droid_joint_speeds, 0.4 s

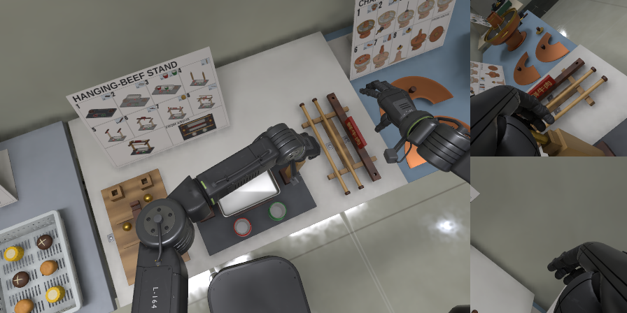R joints 80 87 -83 123 48 -43 50, 521 -341 372, 34 3 -94, 94 8 34, 81, tips 9 -12 102, 18 86 105, 3 84 105, -10 84 102, -23 83 89. L joints 73 -3 -88 68 79 -56 -10, 479 -188 222, -3 9 -100, -17 98 10, 46, tips 6 -11 104, 18 -69 105, 3 -69 105, -10 -69 102, -23 -70 92. Torso joints 842. Base. Camera 295 45 1047, 27 -7 -96, -25 -97 0

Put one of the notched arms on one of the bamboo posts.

[0.00, 0.00, 0.00, 0.00, 0.00, 0.00, 0.00, 0.00, 0.000, 0.000, 0.000, 0.000, 0.000, 0.000, 0.000, 0.000, 0.000, 0.000, 0.000, 0.000, 0.000, 0.000, 0.000, 0.30, 0.17, 0.10, 0.31, 0.19, -0.20, 0.14, 0.44, 0.000, 0.000, 0.000, 0.000, 0.000, 0.000, 0.000, 0.000, 0.000, 0.000, 0.000, 0.000, 0.000, 0.000, 0.000, 0.000, 0.000, 0.000, 0.000]
